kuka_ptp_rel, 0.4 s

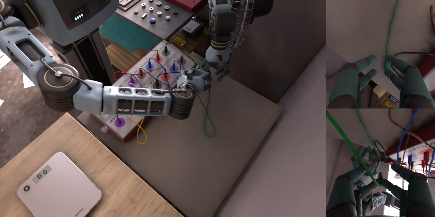R joints 83 12 -103 57 -24 60 -12, 504 103 122, -30 81 -50, -90 -42 -15, 44, tips 19 -30 131, 19 30 131, -19 8 126, -19 -8 126. L joints 83 50 -98 94 -94 64 -96, 527 206 40, 13 -17 -98, -77 -64 0, 18, tips 19 17 131, 19 -17 131, -19 -17 131, -19 17 131. Torso joints 731. Base. Camera 745 -328 751, -34 35 -87, 77 64 -4

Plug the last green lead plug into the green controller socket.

R: PTP_REL {A1 0.00, A2 -0.03, A3 0.00, A4 -0.05, A5 0.00, A6 0.02, A7 0.00}
R: GRIP(43.3)
L: PTP_REL {A1 -0.99, A2 -0.01, A3 -0.70, A4 2.17, A5 -1.95, A6 -1.17, A7 2.68}
L: GRIP(18.0)
